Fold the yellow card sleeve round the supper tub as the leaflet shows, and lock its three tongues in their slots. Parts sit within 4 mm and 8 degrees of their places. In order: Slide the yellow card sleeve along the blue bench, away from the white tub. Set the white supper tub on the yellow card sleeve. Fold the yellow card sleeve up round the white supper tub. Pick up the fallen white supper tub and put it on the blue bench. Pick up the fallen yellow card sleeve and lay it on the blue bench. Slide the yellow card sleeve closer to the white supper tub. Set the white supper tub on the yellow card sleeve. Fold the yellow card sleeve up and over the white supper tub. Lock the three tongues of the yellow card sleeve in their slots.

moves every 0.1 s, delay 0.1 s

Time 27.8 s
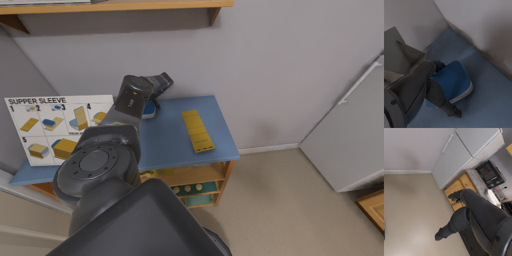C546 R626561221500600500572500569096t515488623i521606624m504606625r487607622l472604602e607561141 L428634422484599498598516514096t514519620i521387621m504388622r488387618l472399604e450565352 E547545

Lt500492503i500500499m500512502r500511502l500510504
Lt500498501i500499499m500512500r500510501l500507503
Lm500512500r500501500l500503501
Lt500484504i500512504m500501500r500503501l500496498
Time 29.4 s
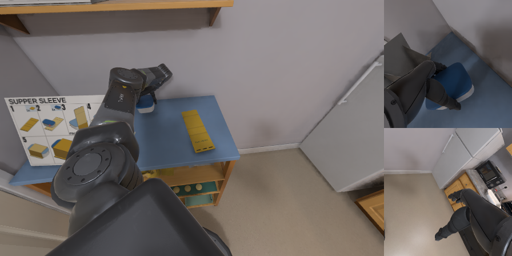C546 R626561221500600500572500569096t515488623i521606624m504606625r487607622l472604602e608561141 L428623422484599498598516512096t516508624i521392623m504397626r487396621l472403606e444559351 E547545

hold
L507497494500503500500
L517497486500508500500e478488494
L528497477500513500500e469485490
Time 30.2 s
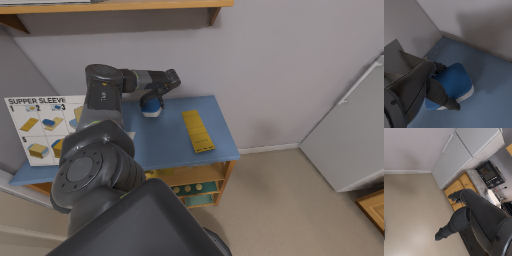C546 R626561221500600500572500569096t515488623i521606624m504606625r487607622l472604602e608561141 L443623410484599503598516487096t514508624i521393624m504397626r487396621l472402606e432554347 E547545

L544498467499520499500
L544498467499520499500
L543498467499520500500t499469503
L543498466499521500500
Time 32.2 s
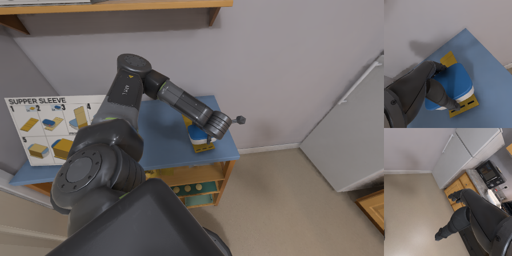C546 R626561221500600500572500569096t515488623i521606624m504606625r487607622l472604602e607561141 L513622358495599515526516405096t514508624i521393624m504398626r487396621l472402606e454549353 E547545

hold
hold
hold
L499499501
hold
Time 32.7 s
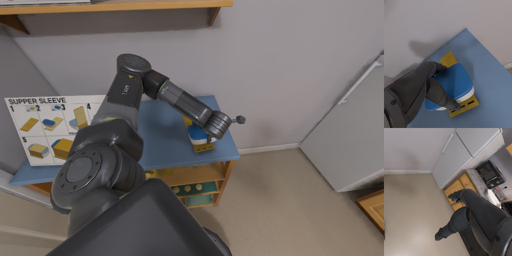C546 R626561221500600500572500569096t515488623i521606624m504606625r487607622l472604602e607561141 L513622358495599515527515405096t515509624i521393624m504398626r487397622l472403606e454549353 E547545

hold
hold
L498508498501500497500
L497517497502500495500
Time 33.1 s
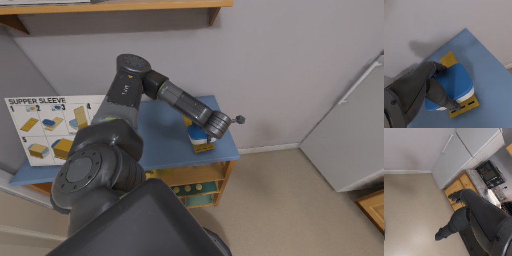C546 R626561221500600500572500569096t515488623i521606624m504606625r487607622l472604602e607561141 L513622358496599515527516405096t515509624i521393624m504398626r487397622l472403606e453550353 E547545

L496522497502500494500t498470504i500519505r502509502
L496519498501500495500
L497515499
L499510500
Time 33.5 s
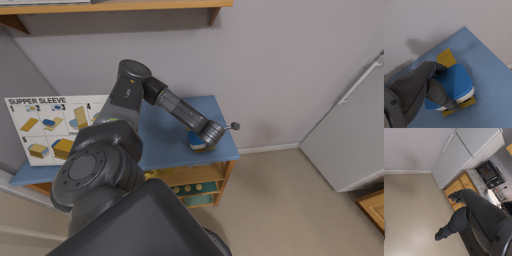C546 R626561221500600500572500569096t515488623i521606624m504606625r487607622l472604602e607561141 L512630357503599517527516405096t515511623i521394624m504398626r488397622l472403606e452554353 E547545

L500505500t498468504i499518505m500511500r501508502
hold
L500501500500500500500
hold
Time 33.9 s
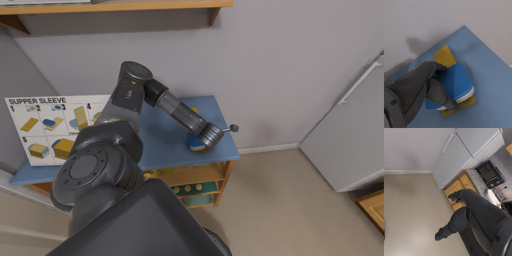C546 R626561221500600500572500569096t515488623i521606624m504606625r487607622l472604602e607561142 L512632358503598518528516405096t514510624i521393624m503398626r488396622l472403606e453555353 E547545

hold
L499502500t499485503i500509503m500506500r501504501
L499501500t500499500i500499500m501500500r500500501l500500501
L499492500t500501499m500499500r500499500l500499500
L500481501t500501499i500498499m500498500r500499500l500499499
L500471502499500500500t500501499i500497498m500498499r500498499l500498499
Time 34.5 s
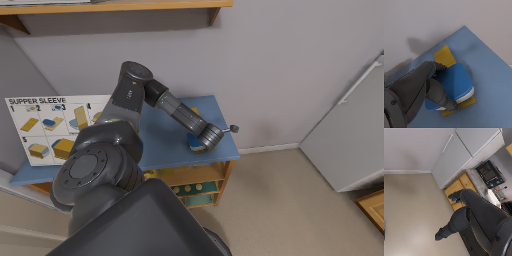C546 R626561221500600500572500569096t515488623i521606624m504606625r487607622l472604602e607561142 L511631357503598518528516405096t514512623i521392623m504397626r487395622l472403606e452555353 E547545

L498470504497500500500t500503499i500495498m500497499r500497498l500498499
L496477510493500501500t500509495i500490494m500489494r500489494l499490495
L495485516488499502500t501513494i500487493m500488493r500490494l500487492
L495491517488499503500t500510495i500493495m500488493r500491495l500485489
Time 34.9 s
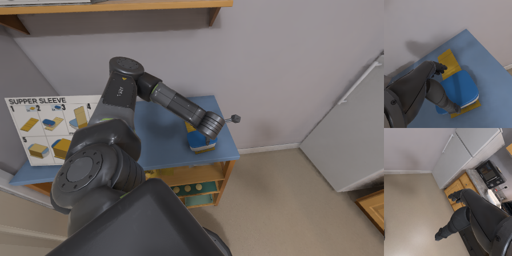C546 R626561221500600500572500569096t515488623i521606624m504606625r487607622l472604602e607561142 L511622358503599515528514405096t514513622i521391623m503394625r487393621l472401605e447551352 E547545

L496495514490500502500t498506497i500494495r500494496l500490492
L498497508t500502499l500495496
Lt501501499m501499499l499496497e498496499
L500499500
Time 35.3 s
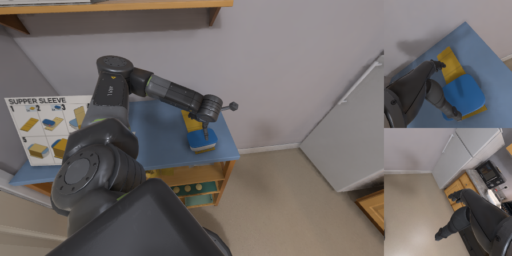C546 R626561221500600500572500569096t515488623i521606624m504606625r487607622l472604602e607561141 L509619363500600501528501404096t514525616i521383619m503381618r487382614l472386595e441549350 E547545

hold
hold
hold
L496500514498500500500t500498501i500504502m500503502r500502502l500503502
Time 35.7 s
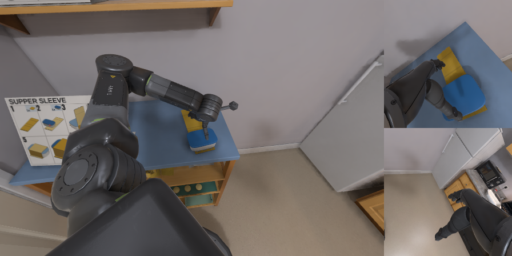C546 R626561221500600500572500569096t515488623i521606624m504606625r487607622l472604602e607561141 L509619363500600501528501404096t515526615i521381616m504381617r487380613l472384594e442548350 E547545

L493500529497500499500t500491505i500509506m500508506r500508505l500508506
L489500545496500499500t500488507i500512508m500512507r500512507l500511508
L487500552496500498500i500512507m500512506r500513506l500510507
L486500555495500498500t500494503i500514504m500513503r500511504l500510506
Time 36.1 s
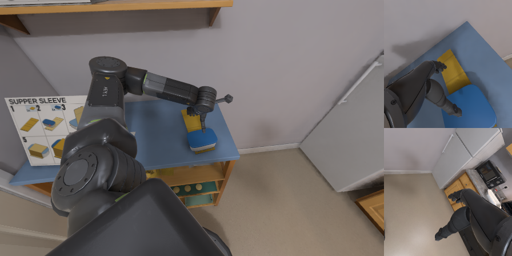C546 R626561221500600500572500569096t515488623i521606624m504606625r487607622l472604602e607561142 L506619375501600496528496404096t515517621i521390622m504390623r487389619l473396602e437549349 E547545

L486500555495500498500t500493502i500513502m500511501r500510501l500510505
L487500556495500499500t500489502i500512500m500511500r500511500l500508504
L487501555496500499500t500490502i500507499m500512500r500512500l500502501e507498502
L488508551495500498500t500494501i500501499m500506500r500506500l500503501e513499505
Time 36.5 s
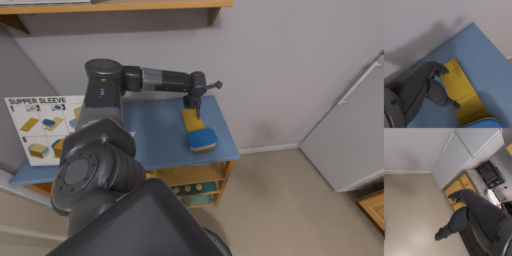C546 R626561221500600500572500569096t515488623i521606624m504606625r487607622l472604602e607561141 L501619396503599489528488405086t515507624i521407626m504404625r487403621l473407608e435550348 E547545

L489515546495500498500t500494500i500504500m500505500r500506500
L490520537495500498500r500503500
L493519528496500499500t500496500
L496512515t500495500
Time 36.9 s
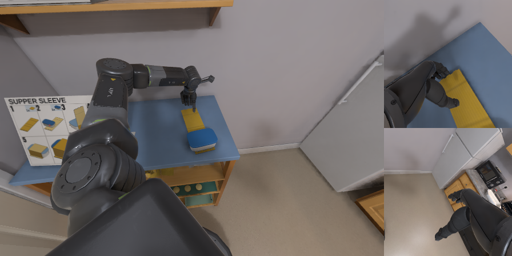C546 R626561221500600500572500569096t515488623i521606624m504606625r487607622l472604602e607561141 L497625413505598481527480406073t515499624i521411625m504410625r488410621l473409608e440551350 E547545

L499505506t500493500i500504500m500502500
Lt500498500i501500500m500501500
Lt500499500i500499500
hold
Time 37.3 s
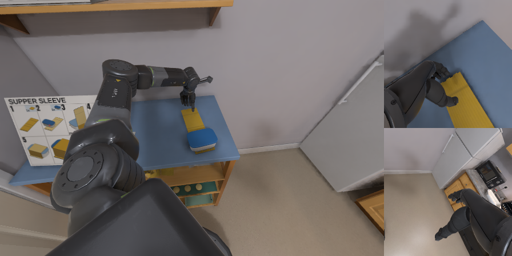C546 R626561221500600500572500569096t515488623i521606624m504606625r487607622l472604602e607561141 L496628415506598480527479406066t515494624i521414625m504412625r488411621l473409608e443552351 E547545

hold
hold
L500499499
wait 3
L500510500499500499500
L500519499498499499500
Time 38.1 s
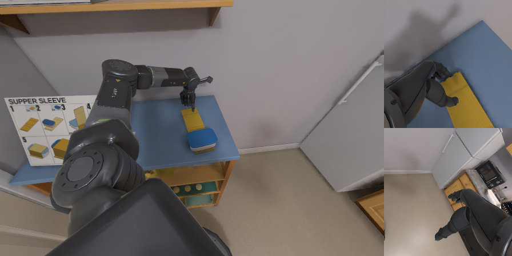C546 R626561221500600500572500569096t515488623i521606624m504606625r487607622l472604602e607561141 L496628415506598480527479406068t515495624i521412625m504412625r488411621l473409608e443552351 E547545

L502518495497500499500
L504507490497500499500
L504491487
L503478486
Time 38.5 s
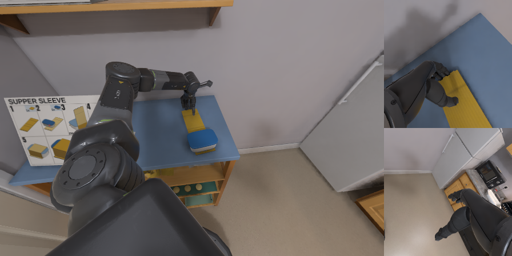C546 R626561221500600500572500569096t515488623i521606624m504606625r487607622l472604602e607561141 L497633413507597477527475407068t515495624i521412625m504411625r488411621l473409608e444554351 E547545

L504470486
L503468486
L504469485
L504469485
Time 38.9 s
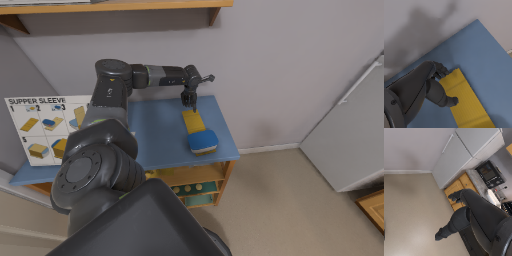C546 R626561221500600500572500569096t515488623i521606624m504606625r487607622l472604602e607561141 L498622408507597477527476407068t515495624i521411625m504412625r488411621l473409608e440551350 E547545

L506468481
L507466477500500501500e493488496
L508465471501500501500
L510464466502500501500
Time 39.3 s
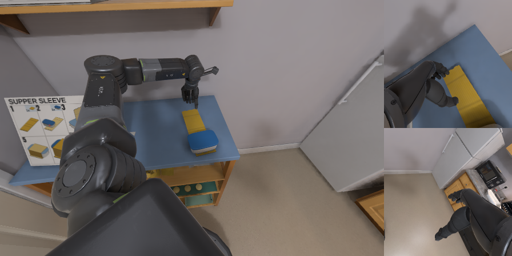C546 R626561221500600500572500569096t515488623i521606624m504606625r487607622l472604602e607561141 L500612401507597477527476407068t515495624i521411625m504412625r488411621l473409608e436548348 E547545

L511468461503500501500
L512473458503500501500
L513479455504500501500
L513484453504500502500
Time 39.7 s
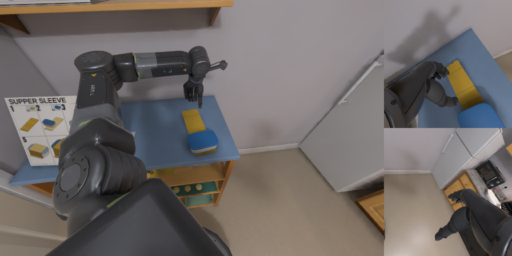C546 R626561221500600500572500569096t515488623i521606624m504606625r487607622l472604602e607561141 L505598385506598482528481406068t515495624i521411625m504412625r488411621l473409608e433545347 E547545

L514491452505500502500
L513499454506500502500
L510516467507501502500e514495504
L506531481507501503500e514500505
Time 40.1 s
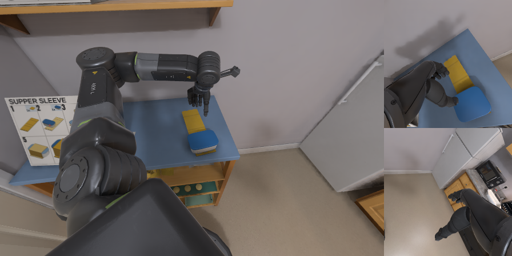C546 R626561221500600500572500569096t515488623i521606624m504606625r487607622l472604602e607561142 L510596368504599490528490405068t515495624i521411625m504412625r488411621l473409608e435543347 E547545

L503537492508500503500
L502535495510500503500
L502530494513500504500
L502526492515500504500
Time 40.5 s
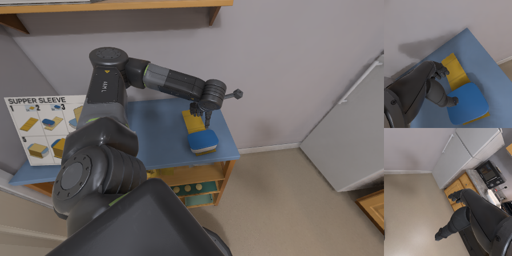C546 R626561221500600500572500569096t515488623i521606624m504606625r487607622l472604602e608561142 L511609364499600503528503404068t515495624i521411625m504412625r488411621l473409608e441544349 E547545

L503519491514500503500
L502514492512500503500
L501507495507500502500
L500503498
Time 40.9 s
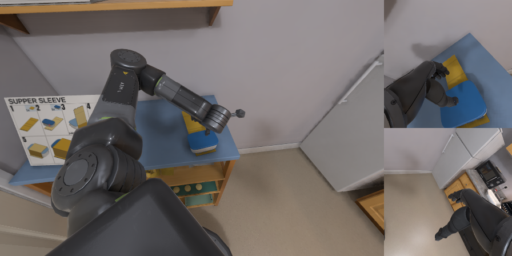C546 R626561221500600500572500569096t515488623i521606624m504606625r487607622l472604602e607561142 L511616362495598519528520406068t515495624i521411625m504412625r488411621l473409608e451546352 E547545

hold
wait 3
L500500501
hold
L499500501
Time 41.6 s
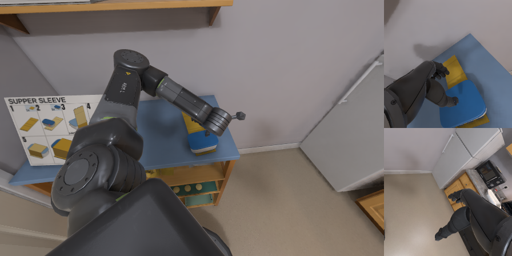C546 R626561221500600500572500569096t515488623i521606624m504606625r487607622l472604602e607561142 L512617362494598521527522406068t515495624i521411625m504412625r488411621l473409608e453547352 E547545

hold
hold
hold
L497487505497500499500t500506500i500495500m500494500r500495500l500495498
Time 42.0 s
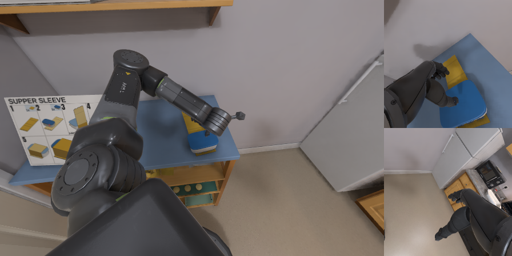C546 R626561221500600500572500569096t515488623i521606624m504606625r487607622l472604602e608561142 L511617362494598521527522406068t515495624i521411625m504412625r488411621l473409608e453547352 E547545

L494474510494500499500t500511500i500489500m500489500r500490500l499491496
L490462516492500498500t500516499i500485499m500484500r500484500l499488494
L488457520491500497500t500517496i500483496m500483498r500482498l499487492
L488455525491500497500t500517493i500484493m500483494r500482494l500485490
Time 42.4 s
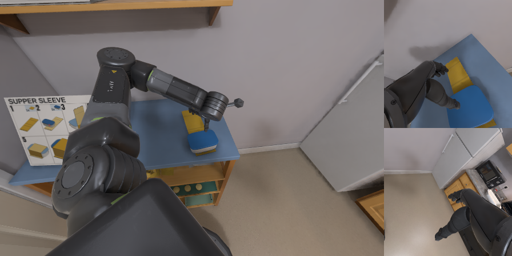C546 R626561221500600500572500569096t515488623i521606624m504606625r487607622l472604602e607561142 L509607366496599514528514405095t515508624i521398625m504398625r487398622l472399604e445544351 E547545

L489457530492500498500r500489495
L490463535494500498500m500493496r500494496l500495497e481495492
L490469539495500498500l500499499e487496494
L490478537496500499500e491497496
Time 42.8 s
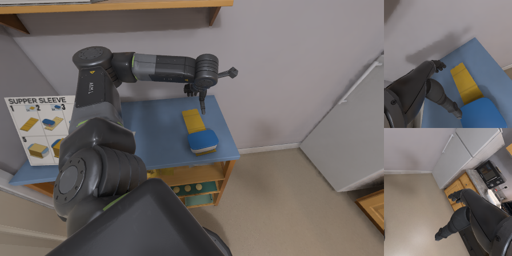C546 R626561221500600500572500569096t515488623i521606624m504606625r487607622l472604602e608561142 L505591377500600503528503404096t515522618i521385618m504384619r487384616l472386595e434543347 E547545

L491487530497500500500
L495494518l499498498
hold
hold
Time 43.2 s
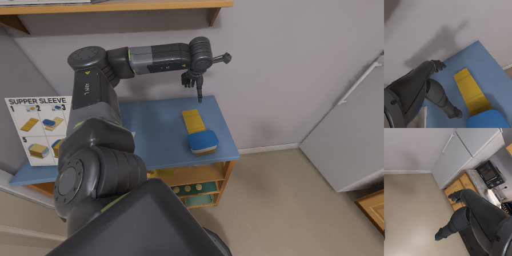C546 R626562221500600500572500569096t515488623i521606624m504606625r487607622l472604602e607561141 L502587387500600499528499404096t515522618i521385618m504384619r487383616l473389598e432542345 E547545

hold
hold
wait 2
L501500500
hold
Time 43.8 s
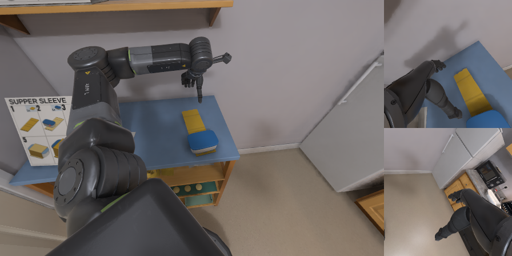C546 R626562221500600500572500569096t515488623i521606624m504606625r487607622l472604602e607561141 L502587387500600500528500404096t515522618i521385618m504384619r487383616l472389598e432542345 E547545

hold
hold
L499511508497500499500t500497502i500502502m500502502r500503502l500507505
L497523517493500498500t500491505i500507505m500508505r500508505l500512508
L495536527490500497500t500488506i500512507m500512506r500512506l500514508
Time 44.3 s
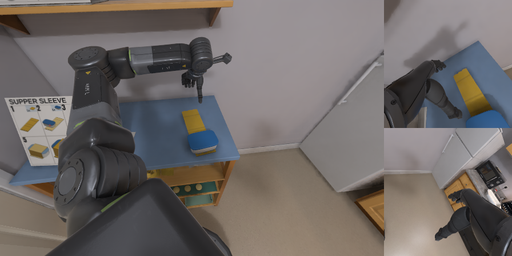C546 R626562221500600500572500569096t515488623i521606624m504606625r487607622l472604602e607561141 L502588388500600499528499404096t515522618i521385619m504384620r487384616l472390599e432542346 E547545

L494542531489501496500t500488505i500515505m500513504r500512504
L494546533489501496500t500488503i500514503m500512502r500512502l500508503
L494547534488500497500t500490501m500511500r500512500l500506503
L495546534488500497500i500509500m500512500r500512500
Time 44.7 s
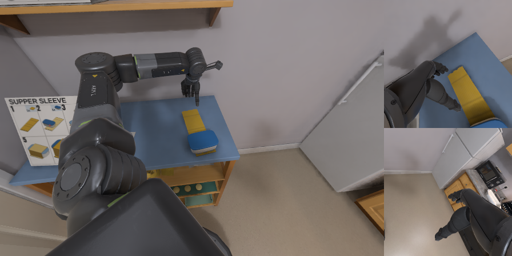C546 R626561221500600500572500569096t515488623i521606624m504606625r487607622l472604602e607561141 L500604398505599484527483405094t515508624i521401625m504398625r487398622l472405607e434546347 E547545

L495545533489500496500t500495500i500504500m500505500r500504500e525508509
L496544528491500496500t500496500i500504500m500505500r500505500
L496541523492500497500t500495500i500503500m500503500
L498536513
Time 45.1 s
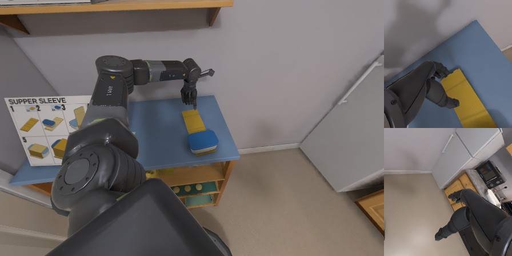C546 R626561221500600500572500569096t515488623i521606624m504606625r487607622l472604602e607561141 L498621410509595469526467409077t515500625i521408626m504408625r487408622l472409609e443550350 E547545

L499528505497500499500t500497500i500501500
L501517498t500486500i500507500m500505500
L501508495t500497500i500502500m500501500
L502501492t500489500i500507500m500503500
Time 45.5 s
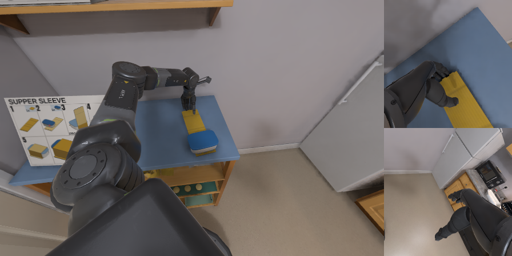C546 R626561221500600500572500569096t515488623i521606624m504606625r487607622l472604602e607561141 L498633413511592463525462411067t515494625i521412626m504412625r487411622l472409609e448555352 E547545

L502499491t500506500i500497500m500498500
L503499490i500497500
L502498492i500495500
L502496493i500497500
